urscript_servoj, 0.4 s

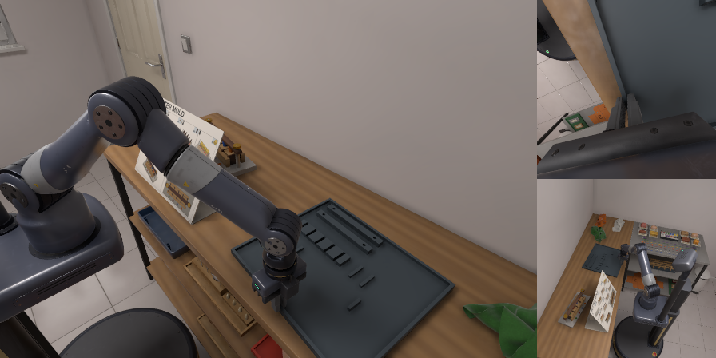R joints 58 61 61 0 57 38, 361 -488 21, 0 0 -100, 99 -10 0, 8. Torso joints 575. Base. Camera 70 -781 649, 55 61 -57, 74 -67 0
servoj([1.0177, 1.0707, 1.0674, -0.0020, 1.0028, 0.6564])
rq_move(237)
set_torso([0.575])
set_base([0.000, 0.000, 0.0000])

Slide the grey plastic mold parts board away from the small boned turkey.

servoj([0.9740, 1.1114, 0.9834, -0.0025, 1.0467, 0.7001])
rq_move(255)
set_base([0.000, 0.000, -0.0006])
